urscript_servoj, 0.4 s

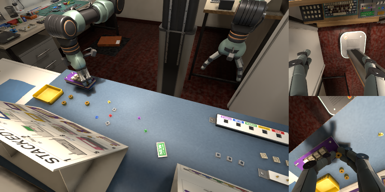R joints 0 8 97 8 -97 -56, 417 -280 47, 0 0 -100, 54 84 0, 5, tips 0 -11 145, 12 9 146, -12 14 146. L joints -46 12 132 9 -85 90, 173 263 62, -1 -1 -100, -13 -99 1, 126, tips 0 75 145, 12 -74 147, -12 -74 147. Torso joints 902. Base. Camera 757 152 471, -61 -27 -75, -37 93 -3
servoj([-0.0029, 0.1386, 1.6925, 0.1427, -1.6844, -0.9784]) # right
rq_move(245) # right
set_thumb([0.000, -0.011, 0.145]) # right
set_index([0.012, 0.009, 0.146]) # right
set_middle([-0.012, 0.014, 0.146]) # right
servoj([-0.8058, 0.2065, 2.3019, 0.1506, -1.4918, 1.5765]) # left
rq_move(0) # left
set_thumb([0.000, 0.075, 0.145]) # left
set_index([0.012, -0.074, 0.147]) # left
set_middle([-0.012, -0.074, 0.147]) # left
set_torso([0.902])
set_base([0.000, 0.000, 0.0000])

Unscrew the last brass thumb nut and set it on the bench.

servoj([0.0105, 0.1337, 1.6810, 0.1345, -1.6908, -1.9068]) # right
rq_move(255) # right
set_thumb([0.000, 0.003, 0.139]) # right
set_index([0.012, 0.000, 0.142]) # right
set_middle([-0.012, 0.005, 0.143]) # right
servoj([-0.8055, 0.2080, 2.3012, 0.1518, -1.4914, 1.5774]) # left
set_base([0.000, 0.000, 0.0002])
